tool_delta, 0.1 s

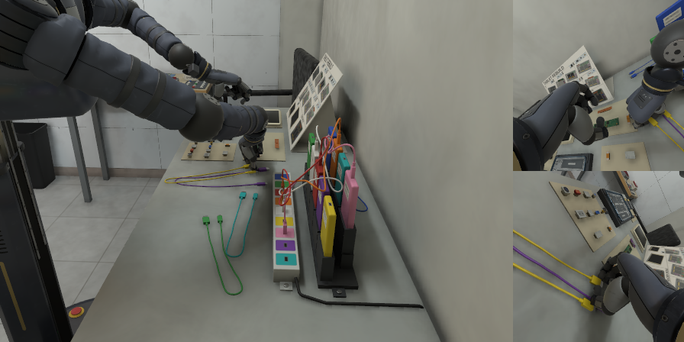R -13 528 1110, 18 98 5, -30 1 95, 5, tips 17 32 106, 18 61 107, 7 44 74, -10 41 66, -21 39 59. L -57 352 1177, 29 95 7, -93 30 -21, 14, tips 17 -27 106, 17 -68 108, 7 -44 74, -10 -41 66, -21 -39 60. Base. Camera 1265, 0 44 90, 100 -1 0

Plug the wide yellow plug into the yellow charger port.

R501498503500500500495t502516491i503484491m500500498r500500497l501501497 L500500500500500500501t500500500i500500500m500500500r500500500l500500500 B500500500
